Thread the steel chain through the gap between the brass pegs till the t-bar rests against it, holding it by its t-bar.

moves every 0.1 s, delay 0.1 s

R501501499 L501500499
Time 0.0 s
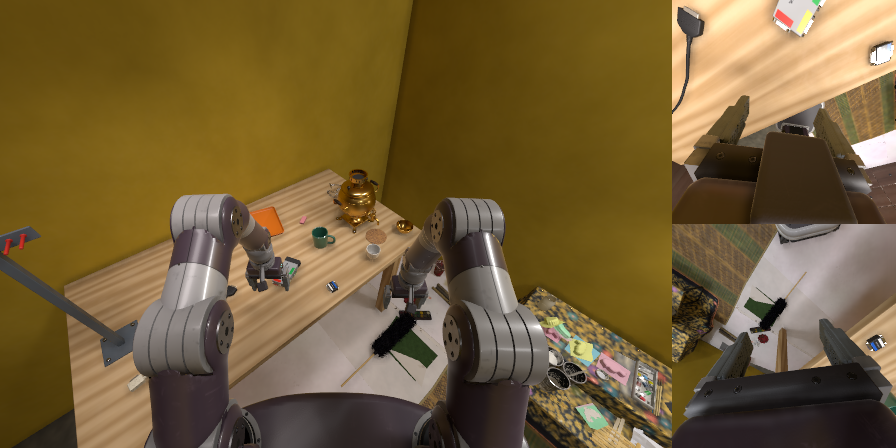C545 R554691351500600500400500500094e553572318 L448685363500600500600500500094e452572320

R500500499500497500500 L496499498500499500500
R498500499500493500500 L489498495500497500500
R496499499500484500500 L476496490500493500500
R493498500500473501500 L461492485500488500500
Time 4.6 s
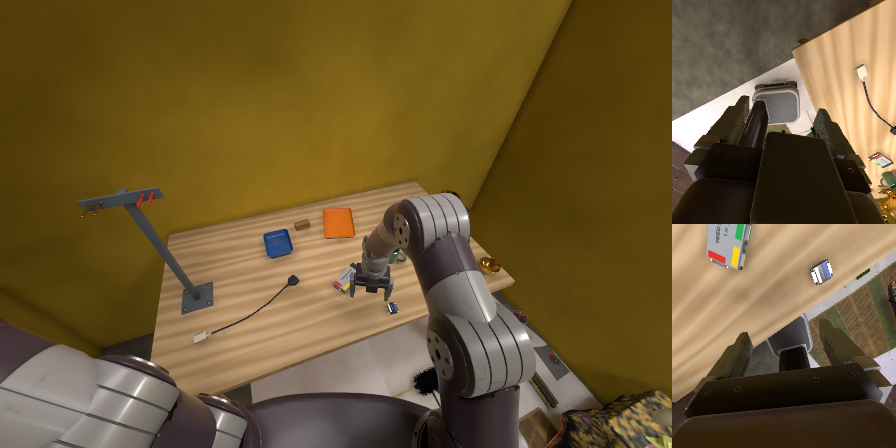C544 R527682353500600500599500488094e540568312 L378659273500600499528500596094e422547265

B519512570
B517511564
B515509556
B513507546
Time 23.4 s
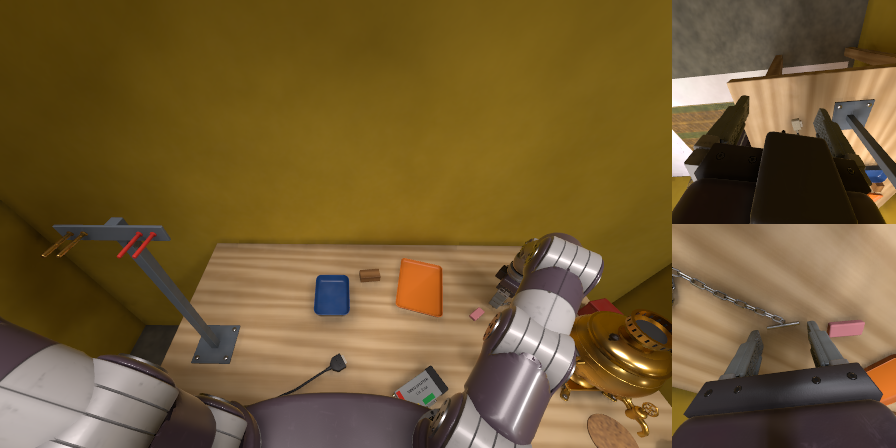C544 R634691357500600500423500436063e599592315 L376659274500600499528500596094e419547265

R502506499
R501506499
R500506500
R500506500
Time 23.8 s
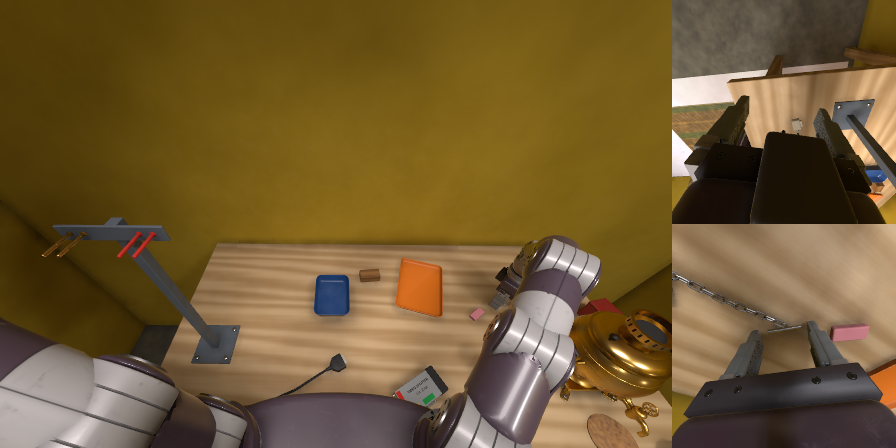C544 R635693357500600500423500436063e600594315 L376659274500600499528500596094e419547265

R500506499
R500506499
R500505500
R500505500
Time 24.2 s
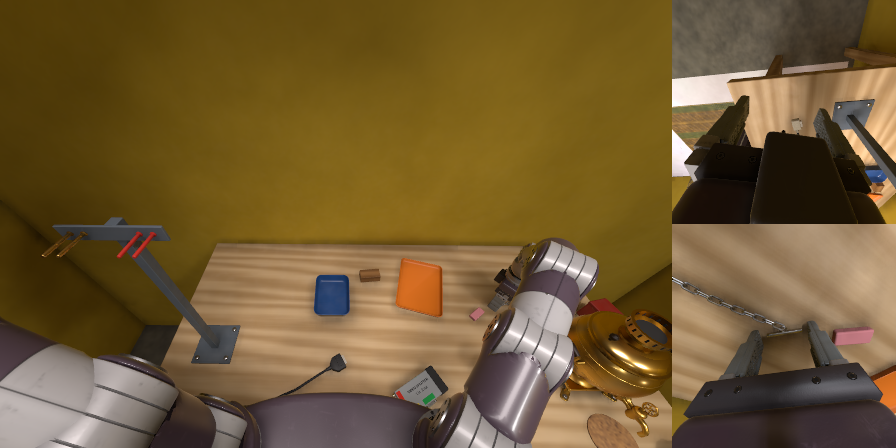C544 R635696357500600500423500436063e600596316 L376659274500600499528500596094e419547265

R500505500
R500504500
R500504500
R500504499
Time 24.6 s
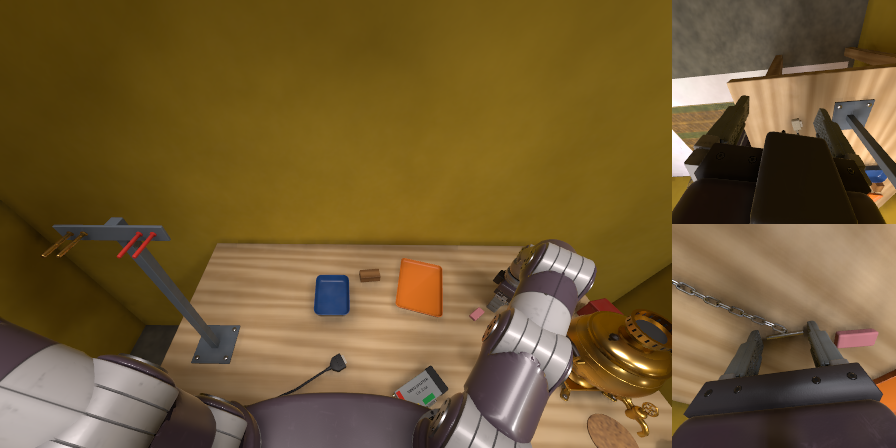C544 R635697357500600500423500436063e600597316 L376659274500600499528500596094e419547265

R500506499
R500501500500500500500
hold
hold
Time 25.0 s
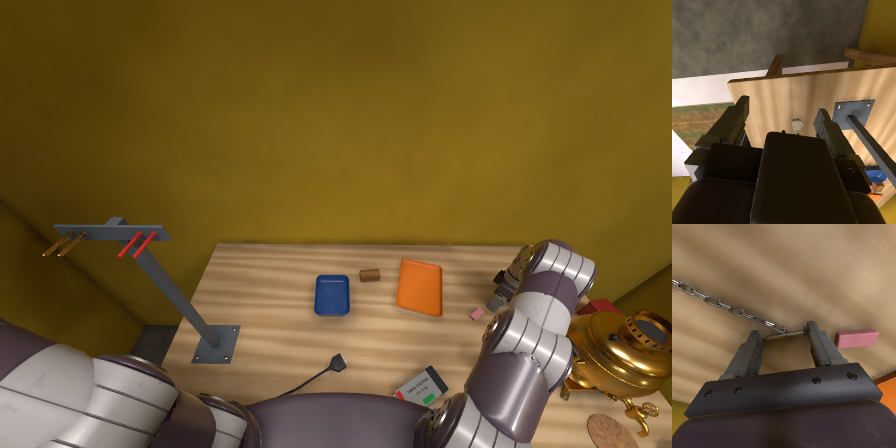C544 R635697357500600500423500436063e600597316 L376659274500600499528500596094e419547265

hold
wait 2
R500501499500500500475
hold
hold
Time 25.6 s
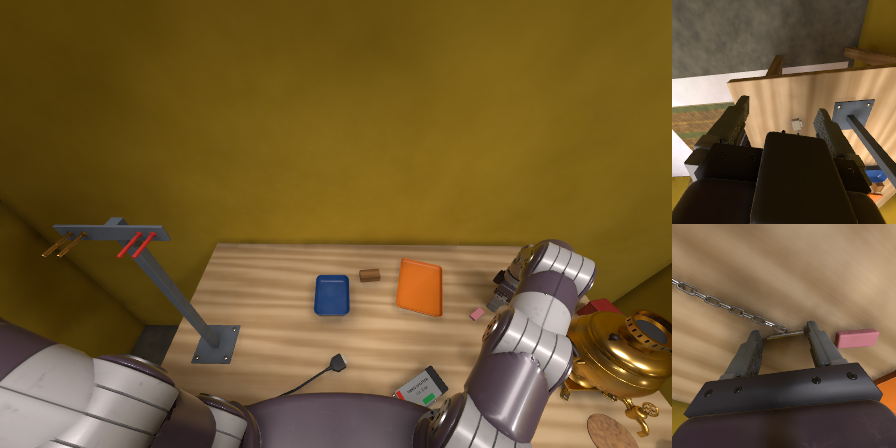C544 R635697357500600500423500436049e600597316 L376659274500600499528500596094e419547265

hold
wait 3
R500498500e500497500 L500498500e500497500
R500494500e500493500 L500494500e500492500
R500489500e500488500 L500490499e500488500
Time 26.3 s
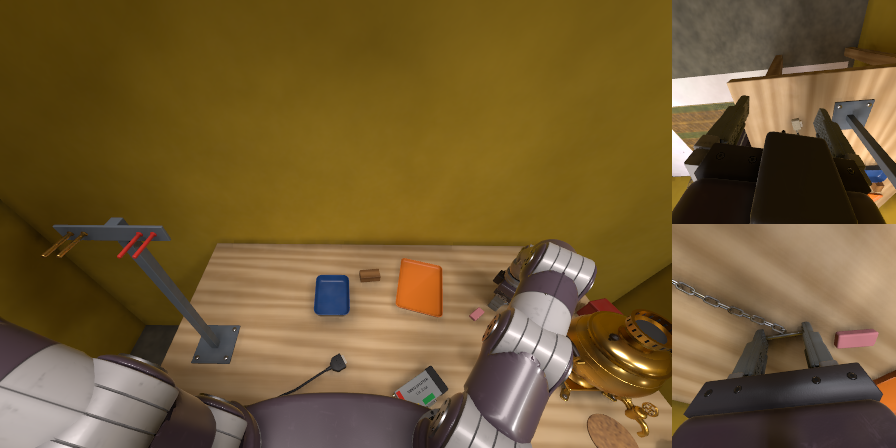C544 R635697357500600500423500436049e600597316 L376659274500600499528500596094e419547265

R500486499e500484500 L500486499e500485500
R500483499e500481500 L500483499e500481500
R500479500e500479500 L500479500e501479500
R500475500e499476499 L499476500e504478499
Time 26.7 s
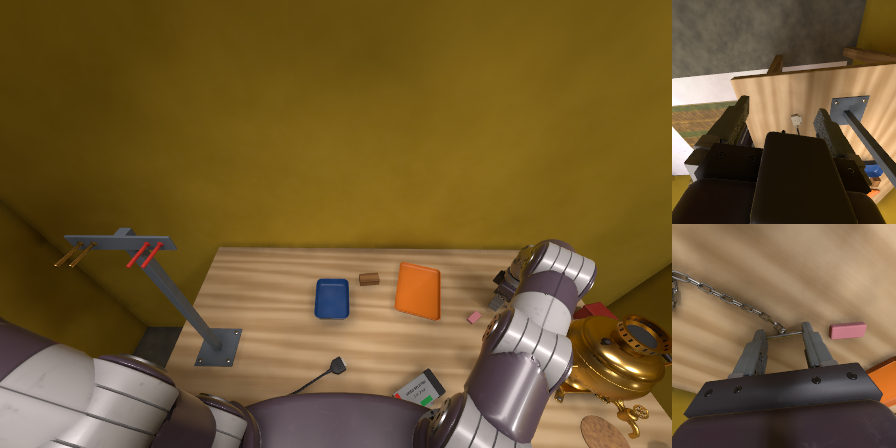C544 R635697357500600500423500436049e600597316 L376659274500600499528500596094e419547265

R500478499e499478500 L499479499e503480499
R500481499e500480500 L500481499e502480500
R500481500e500480500 L500481500e501480500
R500482500e500481500 L500483500e500481500
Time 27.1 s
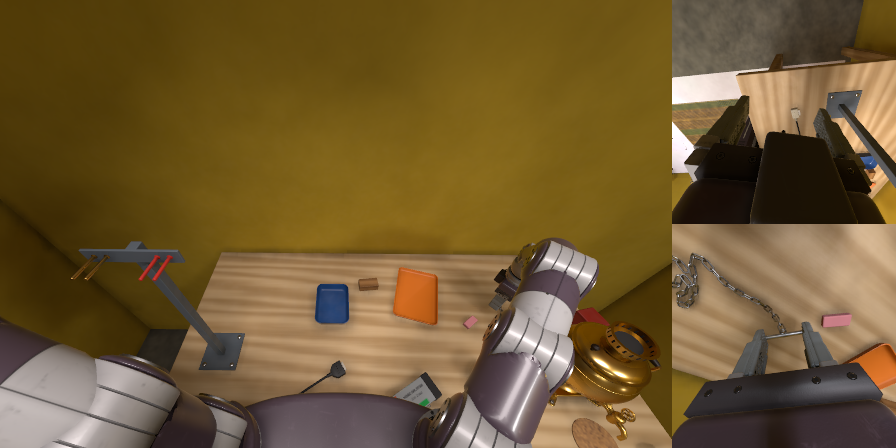C544 R635696357500600500423500436049e600596316 L376657274500600499528500596094e420547265

R500482500e500481500 L500483500e500481500
R500482500e500481500 L500482499e500480500
R500481499e500480500 L499481499e500480500
R500481499e500480500 L499482500e501481500
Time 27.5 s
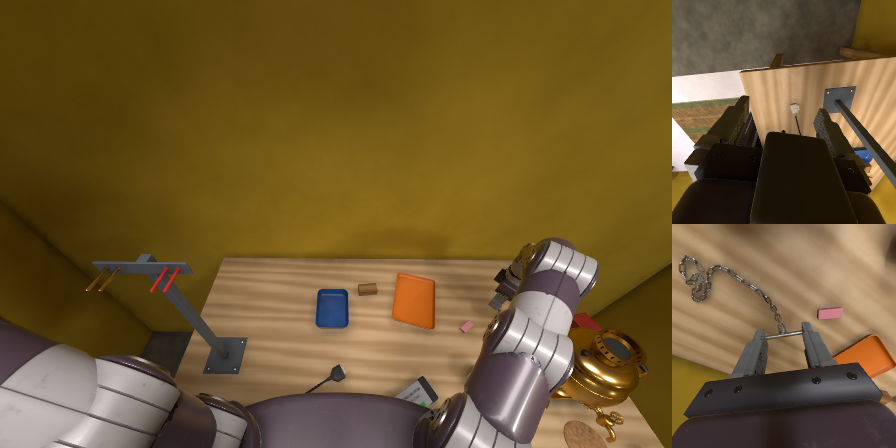C544 R635696357500600500423500436049e600596316 L377657274500600499528501596094e420546265

R500482500e500481500 L500482500e501481500
R500482500e500481500 L500482499e500480500
R499482500e500480500 L500482499e500480500
R499482499e500480500 L500483499e500481500
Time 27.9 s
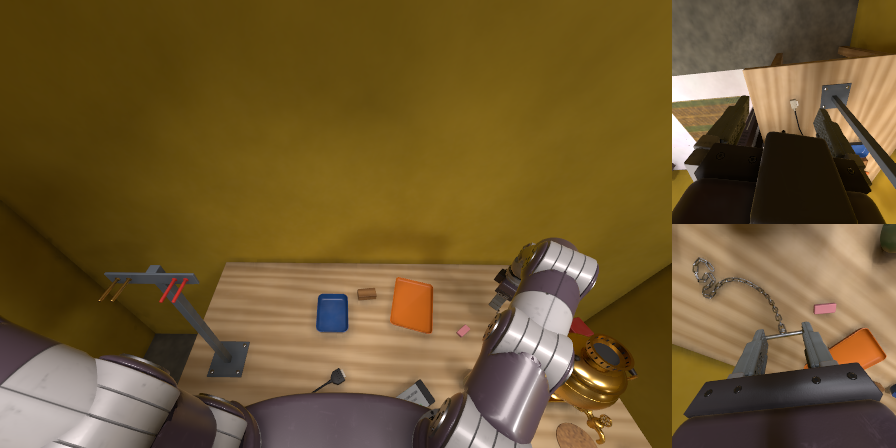C544 R635695357500600500423500436049e600596316 L376657274500600499528501596094e420546265

R500482499e500481500 L500483500e500481500
R500482500e500482500 L500483500e500481500
R500482500e500481500 L500482500e501481500
R500483499e500481500 L500483499e500481500
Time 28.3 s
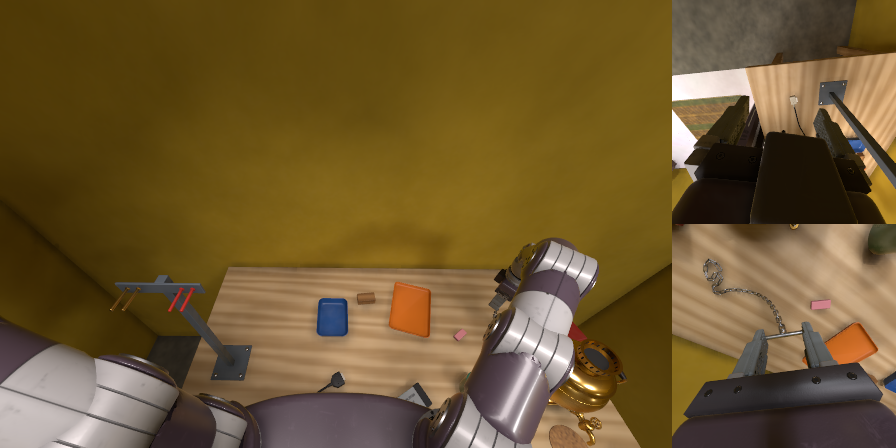C544 R635695357500600500423500436049e600596316 L376657274500600500528501596094e420546265

R500481499e500480500 L500481499e501481500
R500481500e500480500 L499482499e501481500
R500481500e500480500 L499482499e500480500
R500481499e500480500 L500481500e500479500
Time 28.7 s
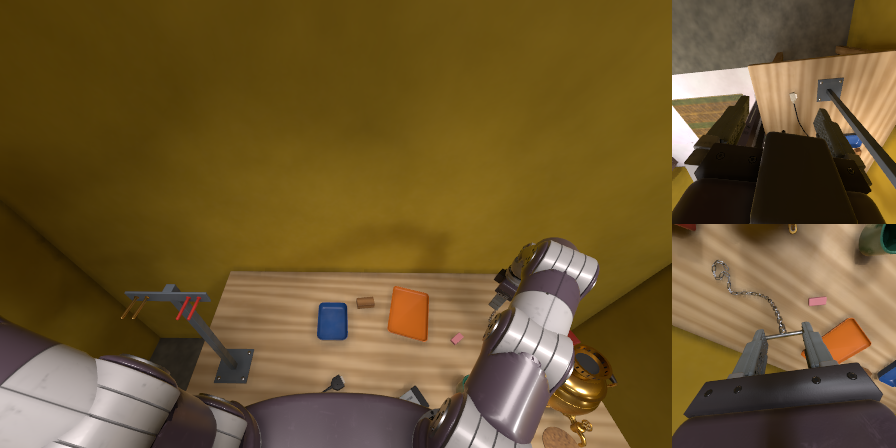C544 R635695357500600500423500436049e600596316 L376657274500600499528501596094e420547265

R500481499e500480500 L500482500e501480500
R500481500e500480500 L500482499e500481500
R499481500e500480500 L500482499e500480500
R499482499e500481500 L500482500e500481500
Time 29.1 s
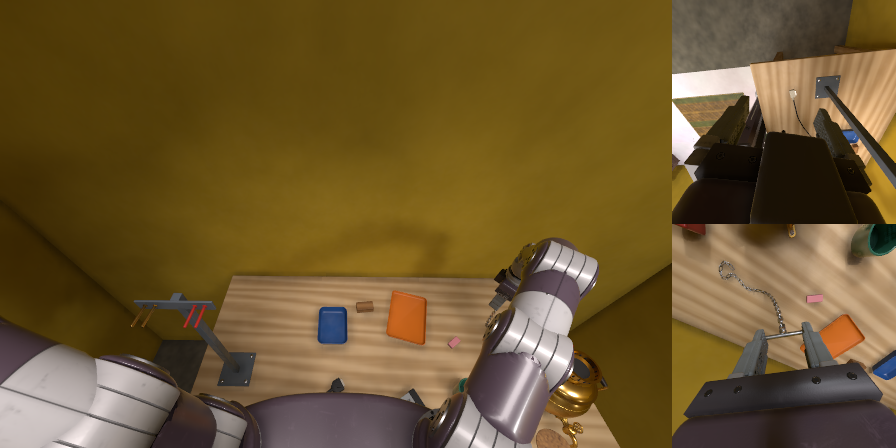C544 R635695357500600500423500436049e600596316 L376657274500600499528501596094e420547265

R500482499e500481500 L499482500e501482500
R500483500e500482500 L500484499e500482500
R500483500e500482500 L500483499e500481500
R500484499e500482500 L500484499e500482500
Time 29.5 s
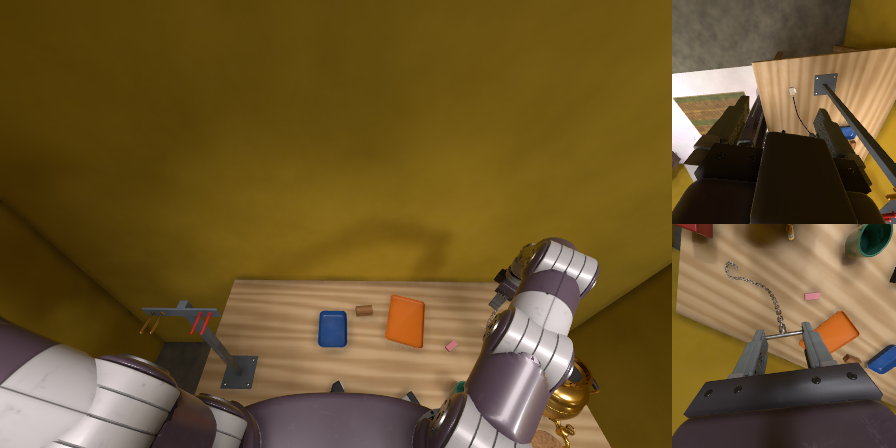C544 R635696357500600500423500436049e600596316 L376657274500600499528501596094e420547265

R500486499e501484501 L500487499e498483501
R500491500e501488501 L499491500e496487501
R500495500 L499496500e499493501
Le502498500
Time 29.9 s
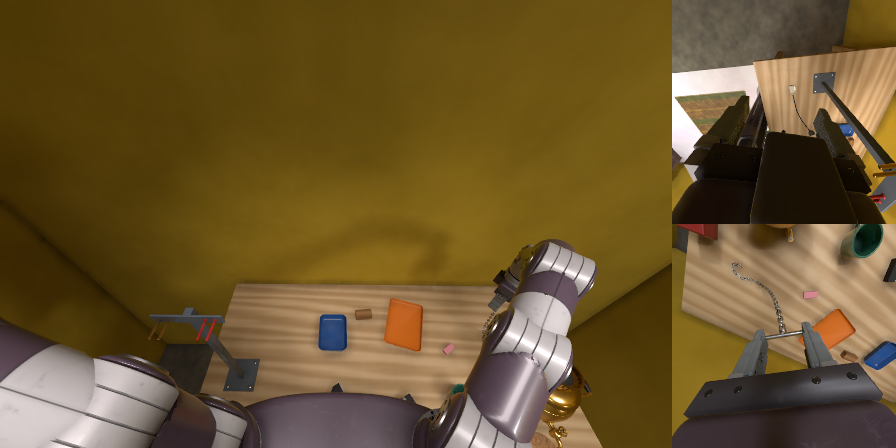C544 R635698357500600500423500436049e600598316 L376659274500600499528500596094e419548265

hold
hold
L500500499
hold
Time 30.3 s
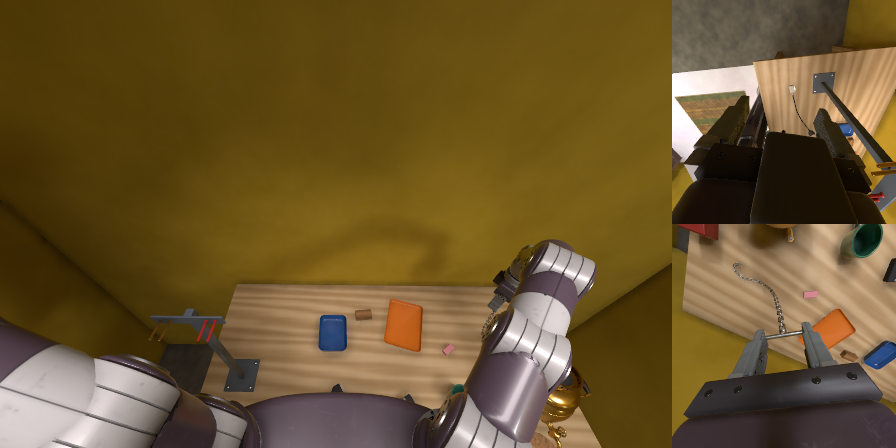C544 R635697357500600500423500436049e600597316 L376659274500600499528501596094e419548265

hold
hold
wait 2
R500499500500501499500
R500496500502503498500
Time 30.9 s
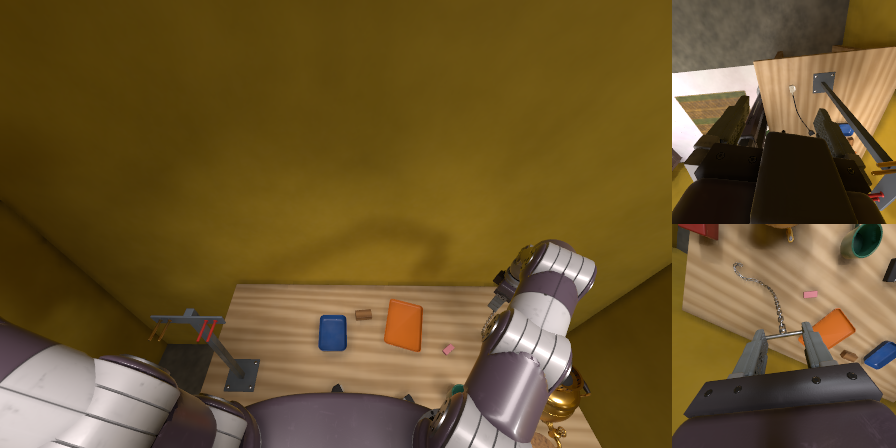C544 R635697357500600500423500436049e600597316 L376659274500600499528500596094e419548265

R501489500505507497500
R503482502508511494500
R503474503512515492500 L500501499
R504467504515519491500
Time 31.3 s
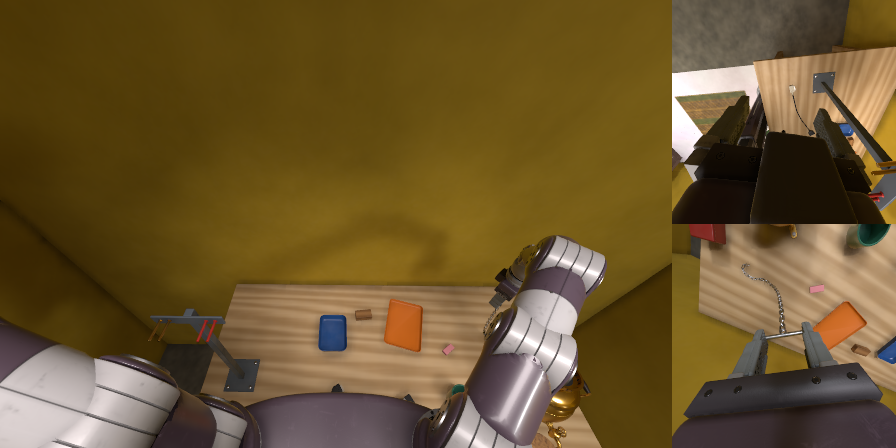C544 R636693358506600507417509445049e599590314 L376659274500600499528501596094e419548265

R505462504518522491500
R505461504520522492500
R505461503522522494500
R505461504523521495500
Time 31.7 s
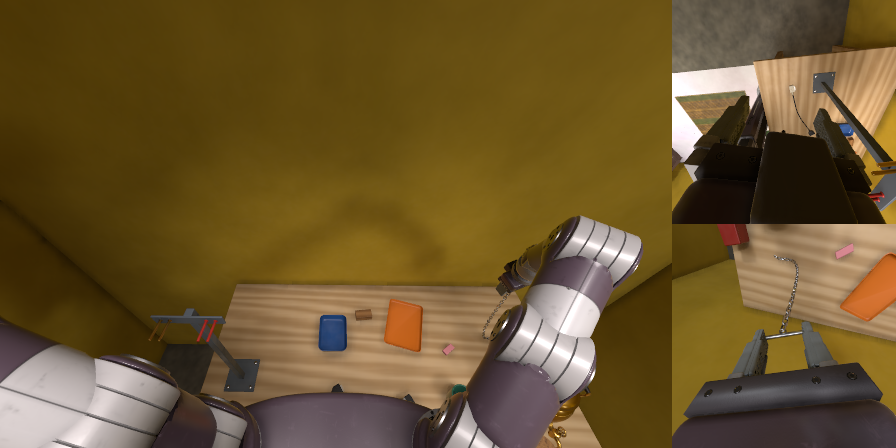C544 R638677360525592529408532479049e593573308 L376659274500600499528501596094e419548265

R505461503524520495500
R505460503526520496500
R504460503527518498500
R503460501528516499500
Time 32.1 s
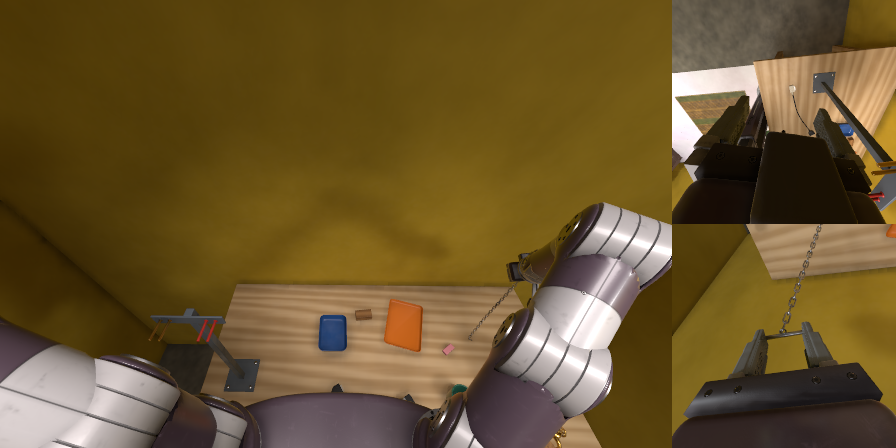C544 R640659361544575550410538523049e587561301 L376659274500600499528501596094e419548265

R502461499529515500500e488489485 Le499500500
R501461499530514501500
R501461499530512501500
R502460499530510500500
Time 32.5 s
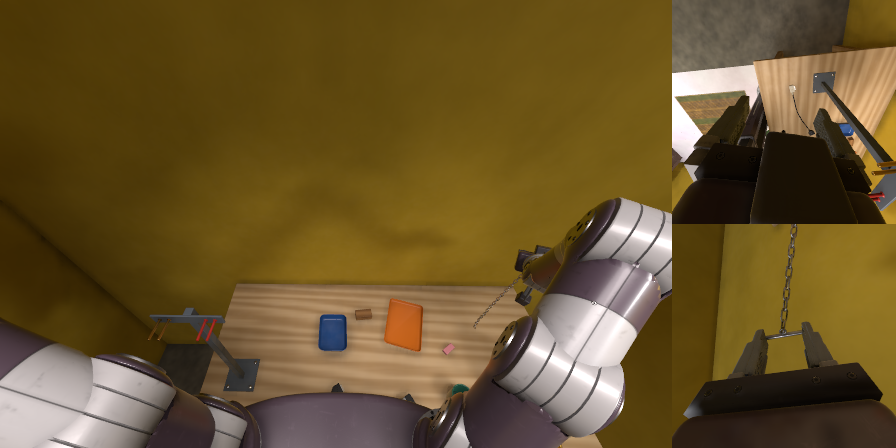C544 R641640361558549565420519556049e582555295 L377658274500600499528501596094e419547265

R501462499525505495500
R500463499519501489500
R500468499514500488500
R501473500512500489500
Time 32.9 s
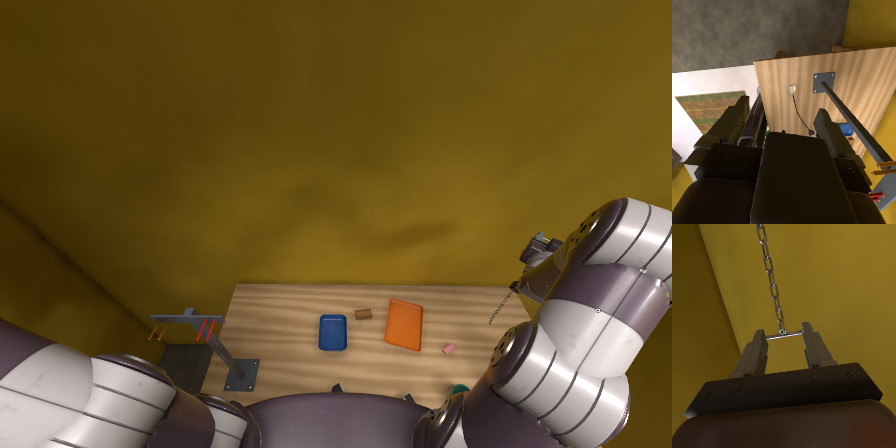C544 R641622361565519573425500567049e580553292 L376658274500600499528501596094e419547265

R501482500508500492500
R501490501505500495500
hold
R500500500
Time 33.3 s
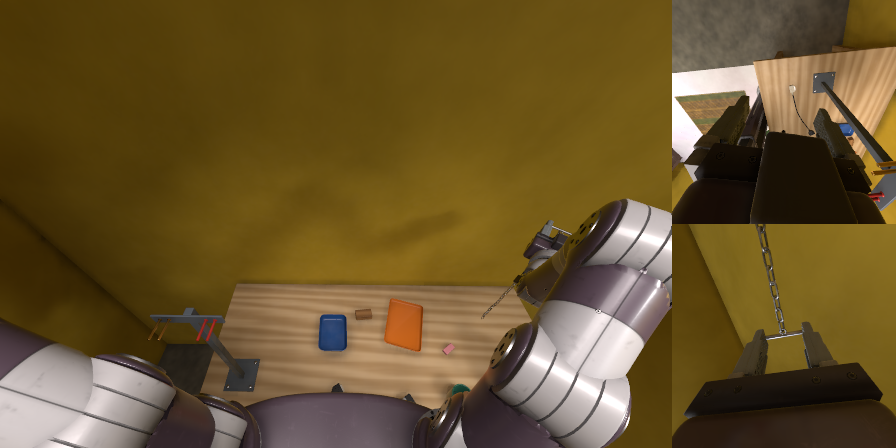C544 R641613360567501575425500567049e580553292 L376658274500600500528500596094e419547265

hold
hold
hold
hold
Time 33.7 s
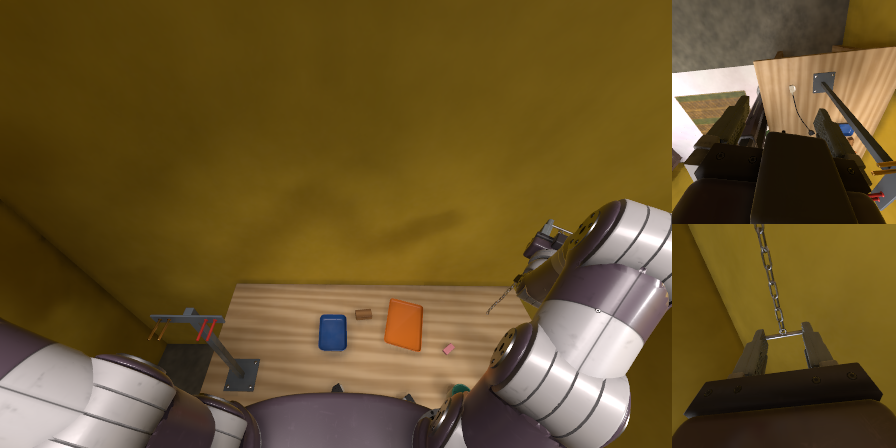C544 R641613361567501575425500567049e580553292 L376658274500600500528500596094e419547265

hold
B497503501
B490509504
B482516507
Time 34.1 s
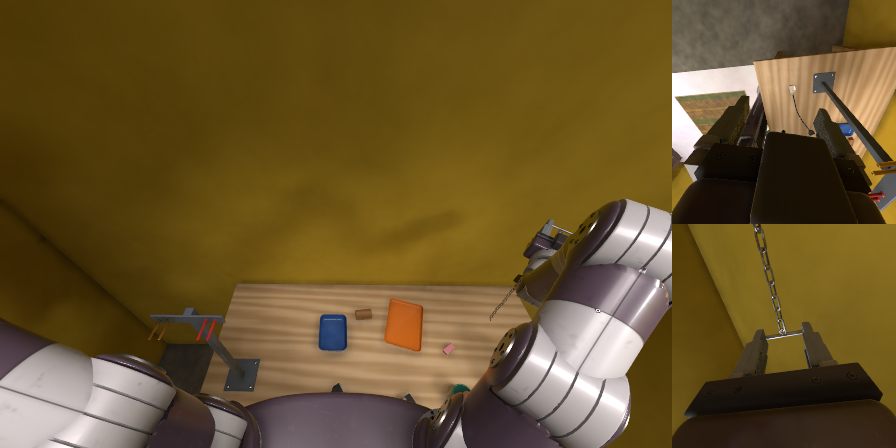C544 R641613360567501575425500567049e579553291 L376658274500600499528501596094e419547265

R496498495501500499500 B475522510
B468527512
B462532515
B457536517
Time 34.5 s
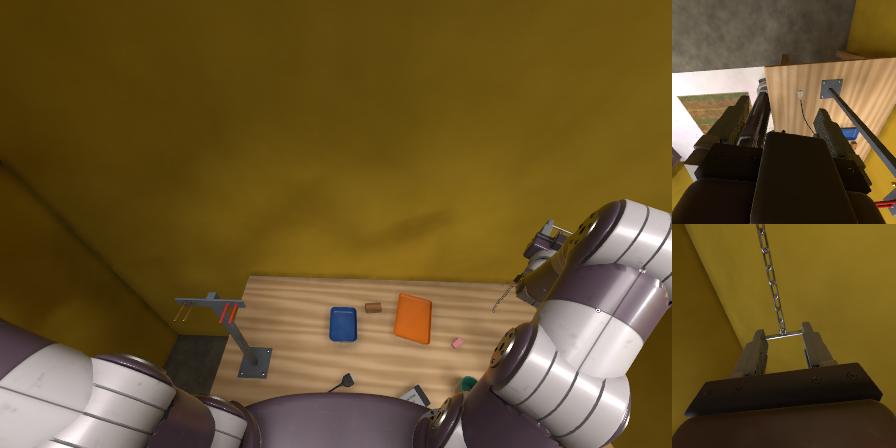C544 R641613360567500575425500567049e580553292 L376658274500600499528501596094e419547265

B453540518
B451542519
B450543519
B449543520
